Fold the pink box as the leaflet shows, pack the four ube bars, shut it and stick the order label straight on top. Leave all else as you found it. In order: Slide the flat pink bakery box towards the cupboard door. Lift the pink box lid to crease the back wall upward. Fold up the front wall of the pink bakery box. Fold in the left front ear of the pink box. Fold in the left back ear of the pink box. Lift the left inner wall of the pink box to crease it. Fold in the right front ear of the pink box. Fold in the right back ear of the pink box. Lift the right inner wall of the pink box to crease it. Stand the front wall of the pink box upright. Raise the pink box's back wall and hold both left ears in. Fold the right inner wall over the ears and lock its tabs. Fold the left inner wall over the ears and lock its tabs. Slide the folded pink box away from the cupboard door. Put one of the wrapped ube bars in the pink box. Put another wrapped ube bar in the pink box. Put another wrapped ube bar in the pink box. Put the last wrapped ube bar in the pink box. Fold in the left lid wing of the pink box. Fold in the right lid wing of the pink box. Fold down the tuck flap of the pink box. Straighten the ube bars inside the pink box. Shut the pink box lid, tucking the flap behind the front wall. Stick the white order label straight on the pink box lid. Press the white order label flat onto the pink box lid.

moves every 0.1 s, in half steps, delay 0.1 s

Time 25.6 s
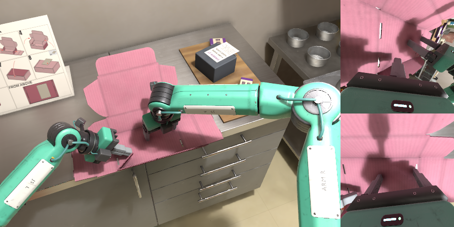C549 R488693392489597519589501546088e581620353 L464688376568570521567429521000e379670290

L429494541499500509500
L399498501497498516500
L382498483494498519500
L382502489493500522500
L396510525493500523500
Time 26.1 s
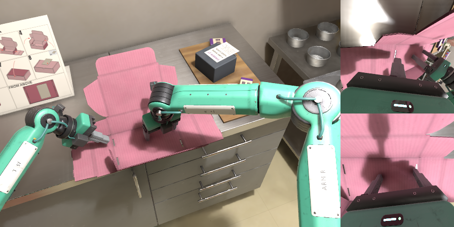C549 R488693392489597519589501546088e581620353 L437687381558580518576439524000e375665286

L415516561494500521500
L460518581498500505500
L502516582504500488500
L538516555511500475500
L555508519515500470500
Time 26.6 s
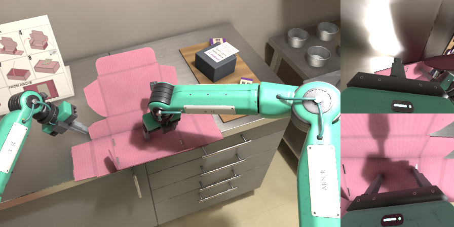C549 R488693392489598519589501546088e581620353 L427691398557580517577440523000e386665298

L551498476515498482500e468532467
L538484445513498502500
L545474440512500511500
L552464455513500513500
L566472482513500514500
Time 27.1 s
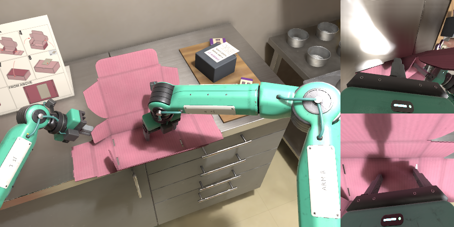C549 R488693392489598519589501546088e581620353 L440687389561574527573434516000e376667288

L576484506513500513500
L570502527506500506500
L557516538
L536522538500500500500
L519520531
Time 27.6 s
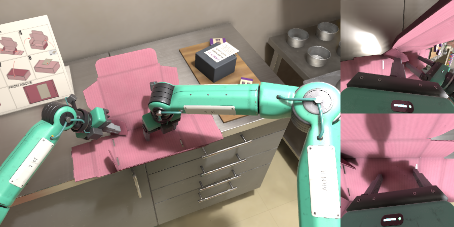C549 R488693392489598519589501546088e581620353 L457687394556576533578438511000e384666296

L506510517
L503504501
L505496473506500504500
L508486444508498510500
L506462432498500501500
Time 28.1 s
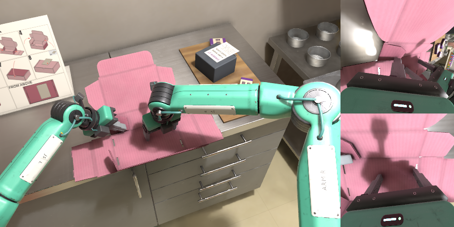C549 R488693392489598519589501546088e581620353 L459688392554577535579440510000e382665294

L499444435487502486500
L470442438482502479500e467490465
L439450438486502477500
L415474436494502483500
L407500430499504492500
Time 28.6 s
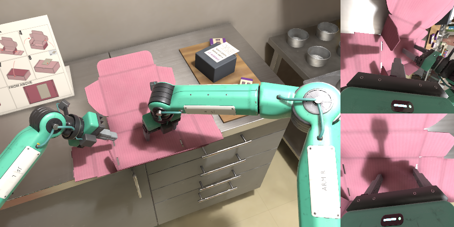C549 R488693392489598519589501546088e581620353 L450675375564572528571431515000e370665280

L406516429503502497500
L410526429504500501500
L419528435505500502500e458512407
L433524447
L462512471503502501500
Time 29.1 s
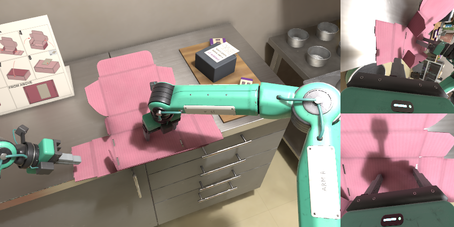C549 R488693392489598519589501546088e581621353 L426681356565570530570430512000e358669255

hold
L502500499
hold
R504528494
R504528492499494496500
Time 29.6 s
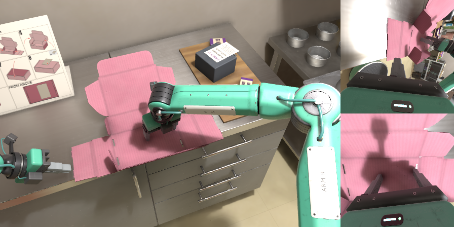C549 R488693392489598519589501546088e581621353 L423682354565570530570430511000e357670253

R504528488499490496500
R505528484499486496500
R505528484499488496500
R506528492497496497500
R506528498497504497500
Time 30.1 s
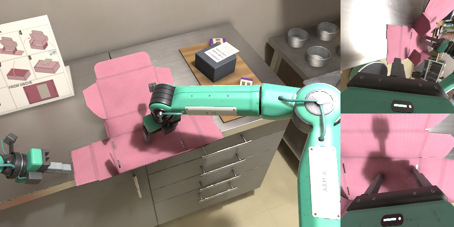C549 R488693391488598518586501551089e582621353 L423682354565570530570430511000e357670254

hold
R504528499499504498500
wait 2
L494524481500496500500
L487546462500494500500
L486558458500494500500
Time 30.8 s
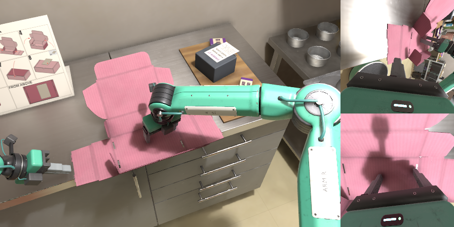C549 R488693390489598518587501550089e582621353 L422685351564570532570430512000e356671248

L495562466500496500500
L514554487
L532536506
L543510515
L543480515
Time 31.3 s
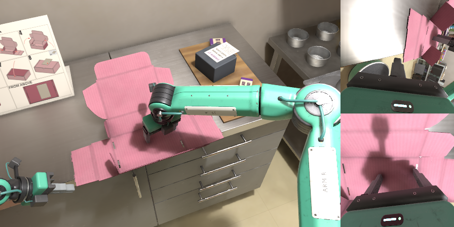C549 R488693390489598518587501550089e582621353 L425698346564570533570430514000e355675245

L529452516e505478532
L521434518e505470534
R504528499 L519428519500498506500e510470541
L530428519500498513500
L541434522500496519500
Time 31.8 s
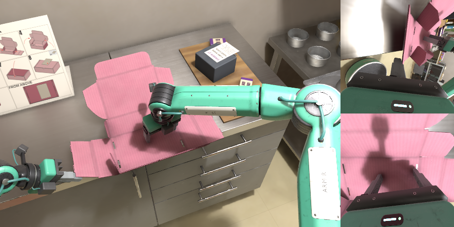C549 R488693391489598518587501550088e582621353 L433682351560573534573433514000e358668255

L550440523499496522500
L556450523499496522500
L561456524499496522500
L558466520501496521500
L554474509501496521500
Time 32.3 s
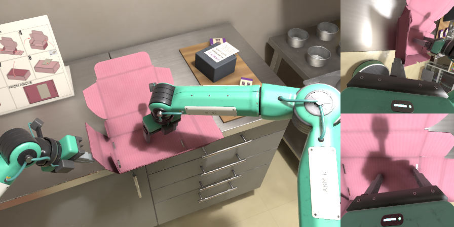C549 R488693391489598518587501550088e582621353 L447669357542583535584449518000e366655273

L542488475496496514500e518462521
R504522499 L534500450492498507500
R506494498 L544508481490498508500
R513460495497504499473 L563514531490498508510
R540432488492508507500e545480484 L565520567490498508508
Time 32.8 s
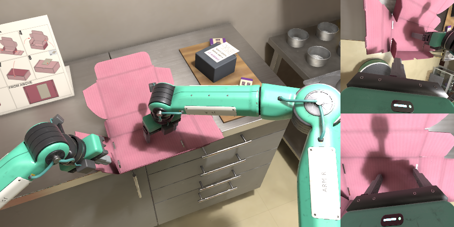C549 R489692390490598517587500549089e583620352 L458668354533589531588459523000e374647283

R567428475482512517460e586488479 L548522579492498509516
R582432468478514522464e605502475 L522526583497498510500
R584442463476512523465 L499534585498500511520
R577462440472508529500 L490542577497502516500
R568482415469502538487 L494546563497504522526
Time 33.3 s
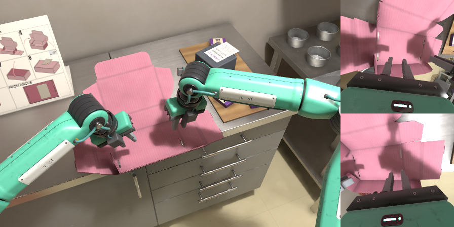C549 R509674381471596499589528537013e612622345 L466677378522594525592471526036e390647299

R561500401467498545500e630576454 L502552548495508535500
R554516403467498545500e616584450 L505554534495510542511
R534544440476498536500e579578465 L505552520496508533500
R514568480486498528500e541566484 L499550509498504518500
R501578502490500520500e523554494 L494546502500502506500
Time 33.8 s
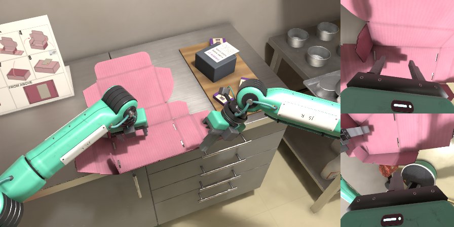C549 R522679363441578479573563527000e638642334 L467690386498598520598498520068e404646309

R500570506493500515500e511546501 L496540499501500502500
R501542504497500510500e506526500 L499532498
R499516503
hold
hold
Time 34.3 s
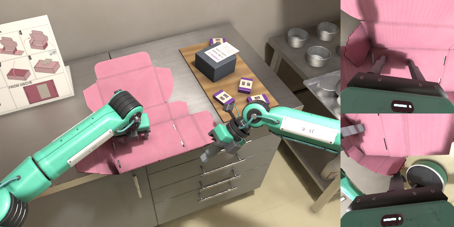C549 R522691364433570476566571524000e639648334 L467693387495598521598501520068e404646309

R500500500
hold
R498500501
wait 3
R498498518
R496496539
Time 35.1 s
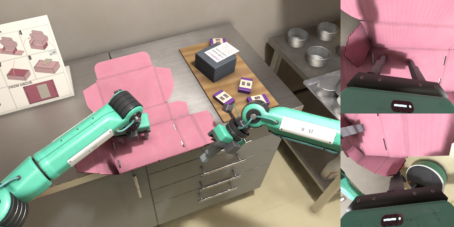C549 R522692366434571476566571525000e639648334 L467693387495598521598501520068e405647309

R491492560
R483486569
R466480562e453482535
R449472549
R434476523
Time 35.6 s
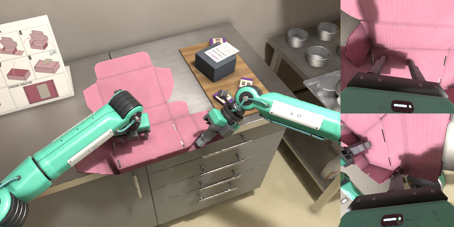C549 R516688380434571475566571524000e628645343 L467693387495598521598501520068e404646309

R427488495
R433500472
R445510457e477492512
R463514460e489488504
R478512467e494496502
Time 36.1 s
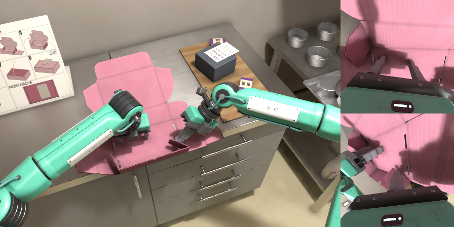C549 R499688375434571476566571525000e619642348 L467693387495598521598501520068e405646309

R491508480
R496502499
R488498534
R478494565
R475492582e448502526
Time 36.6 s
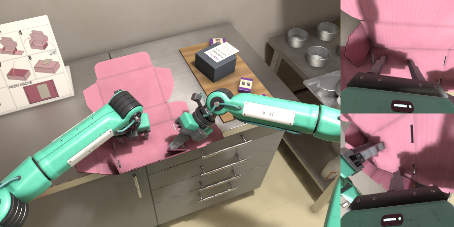C549 R497688377434571475566571524000e614643351 L467693387495598521598501520068e405647309

R485490587502502499500
R531494578504502492500
R579498564506500485500
R602498558508500480500e525486485
R600502563507500478500e511482490
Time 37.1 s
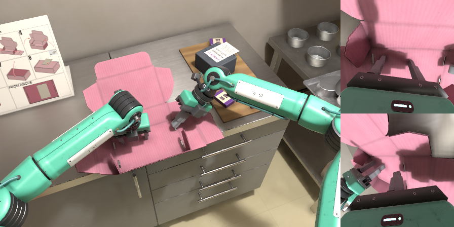C549 R505687398439576478571565526000e612642352 L467693387495598521598501520068e404646309

R569508584507500478500e472488510
R528516600506500481500e429498528
R479520592502500495500
R441520569496500514500
R432518530490500527500
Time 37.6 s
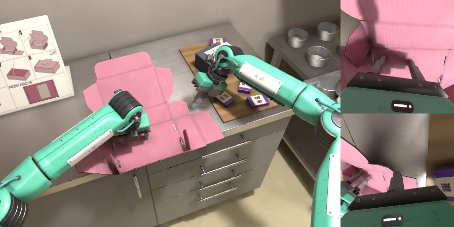C549 R512690422445581480576558528000e596644358 L467693387495598521598501520068e405646309

R442512490489502531500
R476502455494502521500
R505488433499500509500e567494479
R501478423e556480479
R482470428e535478484
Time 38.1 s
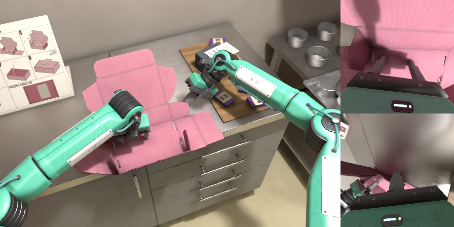C549 R508688414433571477566571524000e606647355 L467693387495598521598501519068e404646309

R451474443e501480496
R433480457e475484507
R426500476e456496515
R427516491e446506521
R446526504e451512519
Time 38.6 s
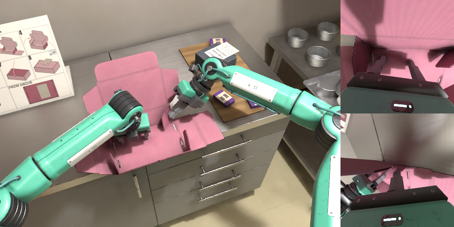C549 R491685402434571476567570525000e599644357 L467693387495598521598501519068e405646309

R468524511
R486516509
R495508498502500499500
R510500473520502495500
R526490451538502493500
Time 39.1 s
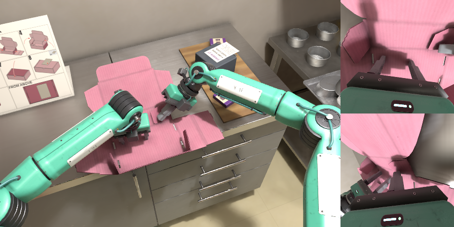C549 R487689403434572478567569526000e599644357 L467693387495598521598501519068e405646309

R535468442530502496500
R538452445e557464468
R555446464491498503500e554484471
R579446484477496508500e559510474
R602468497480496509500e571526467
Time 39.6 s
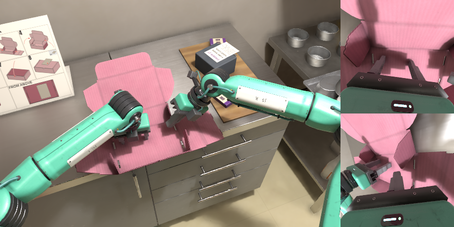C549 R500678390434574488568565534000e617637348 L467693387495598521598501519068e405646309

R616494500490498508500e583532457
R618516500499500504500e582534451
R620528497503500503500e577536448
R609530497505498502500e567534450
R588524497504498501500
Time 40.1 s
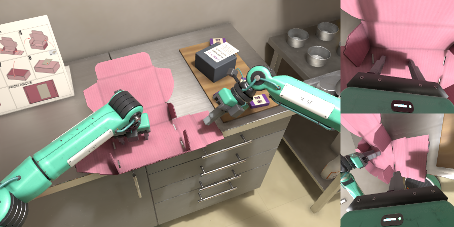C549 R532679389430570484563571532000e639647334 L467693387495598521598501519068e404647309

R548514498
R513504500
hold
hold
R518528498
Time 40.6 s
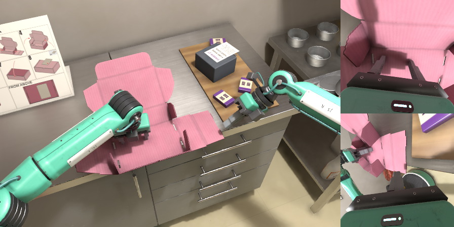C549 R541682389430570485563570533000e643649331 L467693387495598521598501519068e404646309

R537558496500502500500
R532572493
R512568492
R479548488e496504506
R456522483
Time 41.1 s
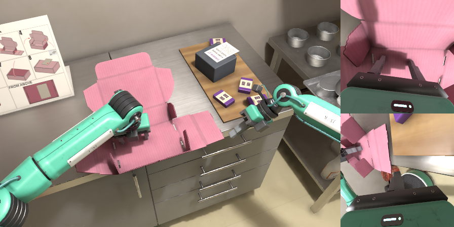C549 R546697388430570485563570533000e646654328 L467693387495598521598501519068e404646309

R455484486
R466454493
R468430498503500497500
R466422501504500494500
R461422498508502491500e474458517
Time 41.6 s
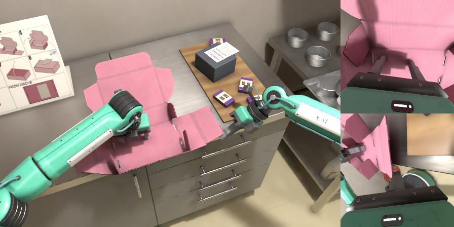C549 R536687385431571486565568534000e642649331 L467693387495598521598501519068e404646309

R453428493513504487500e472448516
R440436487513504483500
R435448482513504483500
R432462479513504483500
R431474477512504485500
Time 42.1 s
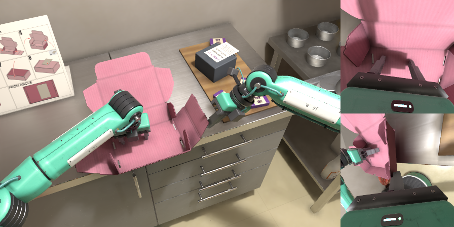C549 R522671382442581497574555538000e632635337 L467693387495598521598501520068e405646309

R432482475511504488500e450452519
R442486471506506492500e456456513
R482492460492518496500e490474495
R519496449478532499510
R522500454470542500500
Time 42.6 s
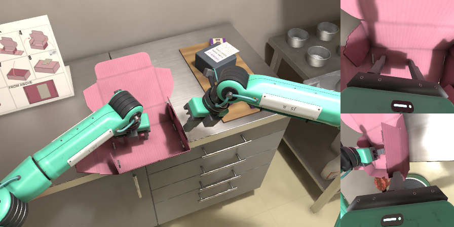C549 R511667373449586504583547530000e626626337 L467693387495598521598501520068e405646309

R503504465466548501526
R478510480463554502500e487482500
R462512488461560503517e473474507
R454512490463562502500e465472510
R455512492463562502518e463472510 L499526498499498498497
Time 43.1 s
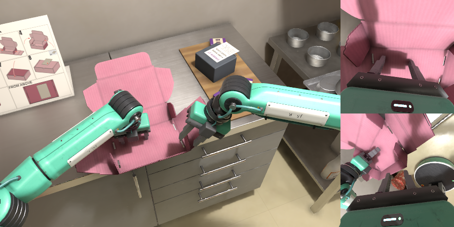C549 R508669366449586500582549470045e623621337 L467693387495598521598501520068e405646309

R455512492461562503500e461472509 L498504494497494497500
R455512492461564503518e458470508 L497474492495488498494
R457512491463564504500e460470505 L496442489497486497500
R460514488465560503503e460470505 L494418481497486497492
R470532493475540502500 L479424469497488499500
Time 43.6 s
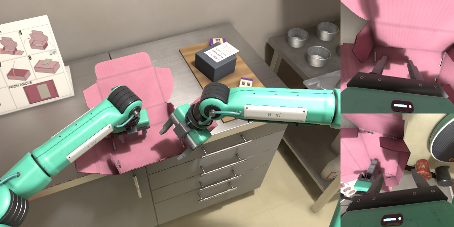C549 R496673364447585500546528416084e612612339 L466685386495598518596500528053e405641308

R480552503488520502500 L465438459500492500493
R488568508496508499500 L455458443
R494568508500502500472 L455476435
R497540503 L464504438
R500514500500500500460 L476528447
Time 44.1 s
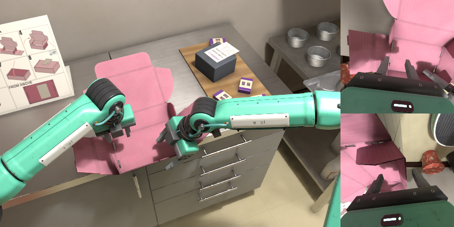C549 R492688365447585500533521408061e608616343 L456673372494598517595500533046e392637298

R500500500500500500472 L487546468
R500500500502500499465 L499550490497500499468
R500500500 L511532502
L521510506
L516500503
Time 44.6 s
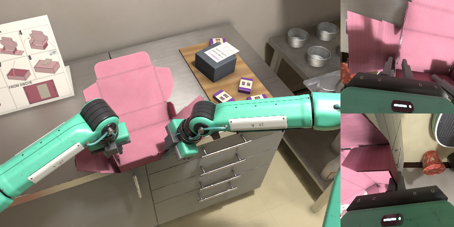C549 R491689366447585501533521408003e607615343 L455683368495599516595500533014e390642298

R501498497497500499500
R497498499489500498500 L499500498
R496500501481500494500e484516516
R497500503477500493500
R496498501477500493500 L498498501500500500518
